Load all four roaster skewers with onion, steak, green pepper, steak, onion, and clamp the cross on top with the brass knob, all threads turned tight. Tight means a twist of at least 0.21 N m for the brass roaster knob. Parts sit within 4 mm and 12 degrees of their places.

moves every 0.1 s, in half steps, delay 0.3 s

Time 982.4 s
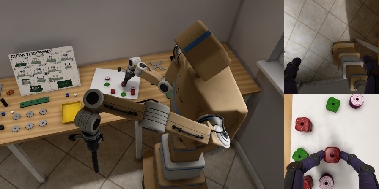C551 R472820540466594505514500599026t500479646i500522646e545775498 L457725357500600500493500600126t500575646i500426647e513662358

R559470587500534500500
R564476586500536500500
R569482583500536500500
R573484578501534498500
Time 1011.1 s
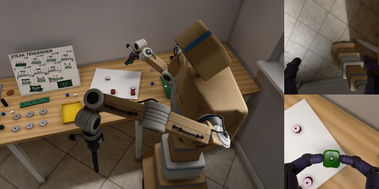C551 R488799573470590530573501569028t500477630i500522630e552774517 L457725357500600500492500600126t500575646i500426647e513662358

R603496545503526500500
R603498541501524498500
R602498539501522498500
R606498537501522498500
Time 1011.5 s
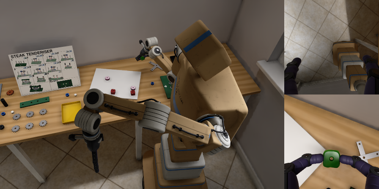C551 R509798583476590537585501553028t500477630i500522630e560776515 L457725357500600500492500600126t500575646i500426647e513662358

R606496537501522498500
R607496536498520499500
R605498532498518499500
R606498530500516497500
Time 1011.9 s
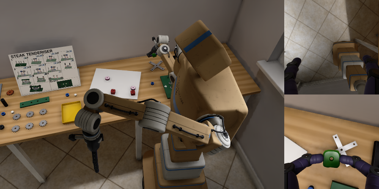C551 R532798592482590540592501539028t500477630i500522630e562776513 L457725357500600500493500600126t500575646i500426647e513662358

R610498531498514496500
R611498529497512498500
R611498526497508498500
R612500525497504498500
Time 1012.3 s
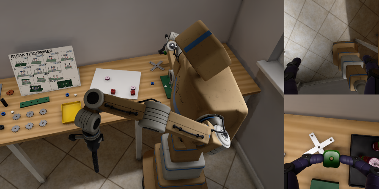C551 R551798598487590541596501530028t500477630i500522630e561776515 L457725357500600500493500600126t500575646i500426647e513662358

R610500523495500497500
R612500522496496495500
R613500520496492495500
R607500518495488497500
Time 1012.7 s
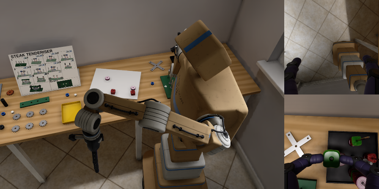C551 R578799604489592538597501526028t500477630i500522630e562772526 L457725357500600500493500600126t500575646i500426647e513662358

R601500517495484497500
R582500511495484497500
R559500507497488498500
R532498503
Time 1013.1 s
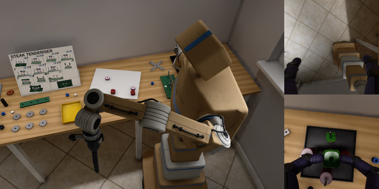C551 R601800608487593534594501534028t500477630i500522630e570765539 L458725357500600500493500600126t500575646i500426647e513663358

R510498500501498498500
Rt500505498i500492497
Rt500503499i500495498
Rt500502499i500496498
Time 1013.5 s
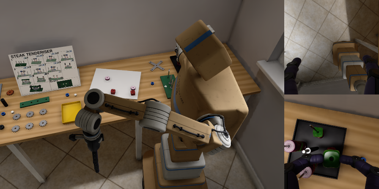C551 R608800610486594532592501540028t500477630i500522630e574762542 L458725357500600500492500600126t500575646i500426647e513663358

hold
hold
hold
hold
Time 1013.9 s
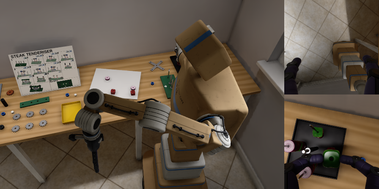C551 R608800610486594532592500540029t500476630i500522630e574762542 L458725357500600500493500600126t500575646i500426647e513663358

R501500498
R501502498
R502508497
R502514497
R501518498
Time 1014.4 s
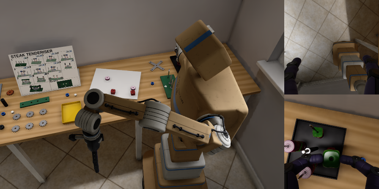C551 R608801610486594532592500540029t500476630i500522630e574762542 L457725357500600500492500600126t500575646i500426647e513663358

R501524498
R501540498
R504554498
R501560498t500504499i500495499
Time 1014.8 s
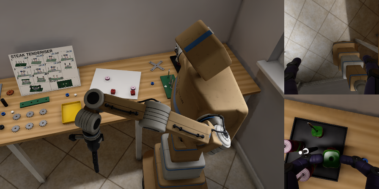C551 R608805610486594532592500540029t500476630i500522630e573763542 L457725357500600500492500600126t500575646i500426647e513663358

R501560498t500504498i500494498
R501546498t500505498i500493498
R501528498t500504498i500494498
R502514497t500501500i500498500
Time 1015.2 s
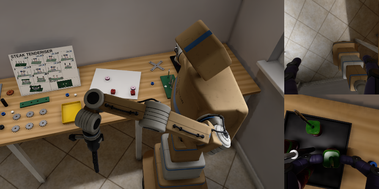C551 R608819610486594532592501540029t500477630i500522630e571763542 L457725357500600500492500600126t500575646i500426647e513663358

R504504498t500499500i500501500
Rt500496500i500503500
Ri500504500
hold
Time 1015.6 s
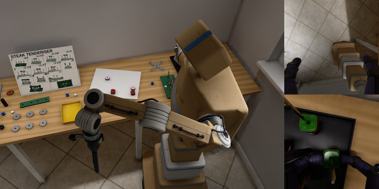C551 R608823609486594532592500540030t500476630i500523631e571763542 L457725357500600500492500600126t500575646i500426647e513663358

hold
hold
hold
hold
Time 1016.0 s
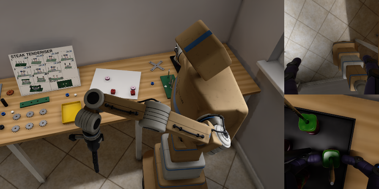C551 R608823610486594532592500540037t500473630i500527631e571763542 L457725357500600500492500600126t500575646i500426647e513663358

R501474498
R501448498
R501426498
R500410497
R486408492
R465418488499498502500
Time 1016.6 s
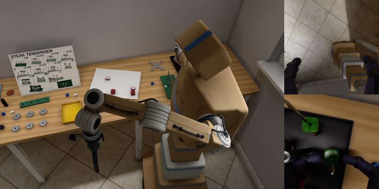C551 R608818609486594532592500540037t500473630i500527631e571763542 L457725357500600500492500600126t500575646i500426647e513663358

R436452480499496502500
R411486470499494502500
R400504465499494502500
R400508462499492502500
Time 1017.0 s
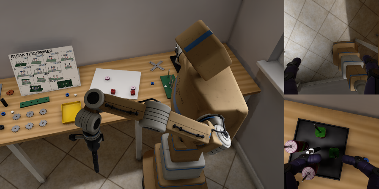C551 R604800608487594532592499540038t500473630i500527631e572764540 L458725357500600500492500600126t500575646i500426647e513663358

R403510461500488503500
R402512458500486503500e455520446
R405512458499486502500e459516447
R405514458499484502500e466514447
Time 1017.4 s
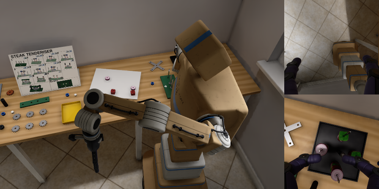C551 R584799602486594531590499544038t500473630i500527631e565771529 L457725357500600500493500600126t500575646i500426647e513663358

R408514457500484503500
R406514456500484503500
R408512457499484502500
R406512454499482502500
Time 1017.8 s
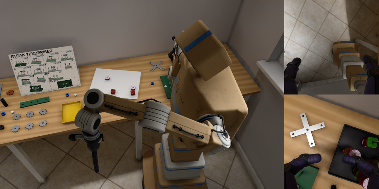C551 R563802593483594529585499553038t500473630i500527631e557775517 L457725357500600500492500600126t500575646i500426647e513662358

R408512453500482503500
R410510451500480503500
R408506450499480502500
R411504450499480502500
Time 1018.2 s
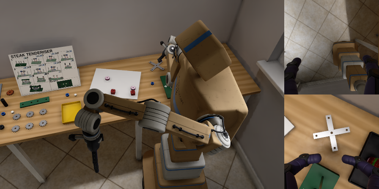C551 R539806582479594527577499564038t500473630i500527631e554777504 L457725357500600500492500600126t500575646i500426647e513662358

R412504448500478503500
R412502448500478503500
R411502445499478502500
R414500445499478502500
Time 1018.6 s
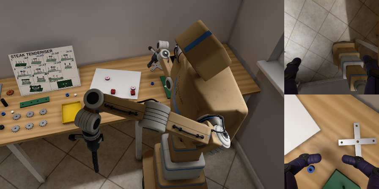C551 R519808571475594523566499575038t500473630i500527631e555777499 L457725357500600500493500600126t500575646i500426647e513662358

R415498443499476502500
R414498442499476502500
R415498443499476502500
R415498443500476503500
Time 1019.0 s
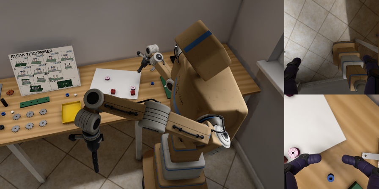C551 R499809559472594518553499585038t500473630i500527631e556777500 L457725357500600500493500600126t500575646i500426647e513662358

R415500443500478503500
R416502442499478502500
R419506438499478502500
R420508439499478502500
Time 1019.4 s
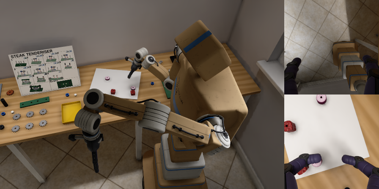C551 R480809546469594513537499593038t500473630i500527631e550776503 L457725357500600500493500600126t500575646i500426647e513662358

R425514440499480502500
R433520446499484502500
R453526460499488502500
R473530476500492503500
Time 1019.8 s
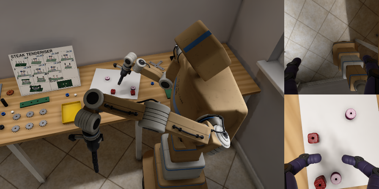C551 R463811535467594508524500597038t500473630i500527631e543775504 L457725357500600500493500600126t500575646i500426647e513662358

R490520490
R500504497500498500500
hold
hold
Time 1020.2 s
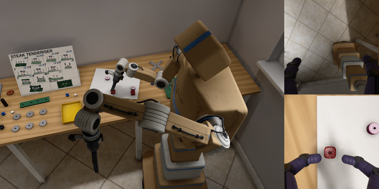C551 R452818525466594505514500599038t500473630i500527631e536773502 L457725357500600500493500600126t500575646i500426647e513662357

hold
hold
R502496501
hold
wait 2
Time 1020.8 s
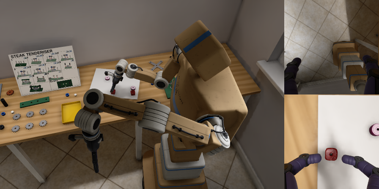C551 R452818525466594505514500599038t500473630i500527631e536773502 L457725357500600500492500600126t500575646i500426647e513662357

R501514498
R502532497
R503542495
R502544497
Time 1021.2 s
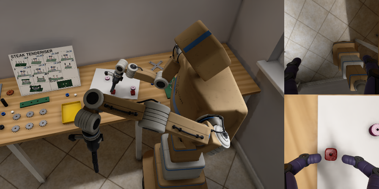C551 R451819525466594505514500599038t500473630i500527631e536772502 L457725357500600500493500600126t500575646i500426647e513662357

R501536498
R503524500
R503510500
hold
